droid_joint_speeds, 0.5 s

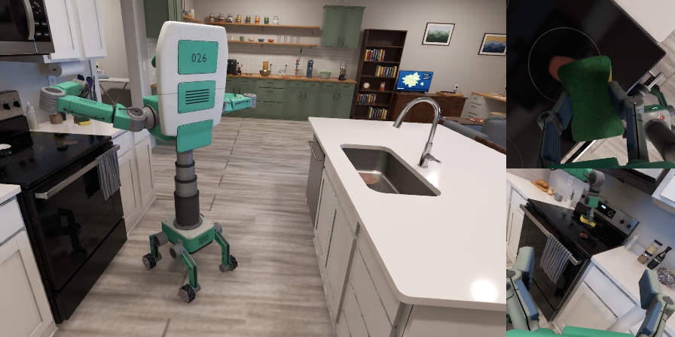R joints 156 91 28 139 -14 -26 91, 357 -216 238, 28 96 -7, 93 -25 26, 116. L joints 121 58 69 107 94 79 47, 536 358 153, 31 0 -95, 0 -100 0, 42. Torso joints 302. Base. Camera -1401 1042 624, 58 -71 -39, -76 -65 4

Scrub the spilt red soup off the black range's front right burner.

[0.00, 0.01, 0.00, 0.00, -0.01, -0.01, 0.00, 0.00, 0.00, 0.00, 0.00, 0.00, 0.00, 0.00, 0.00, 0.65, 0.000, 0.171, 0.033, 0.436]
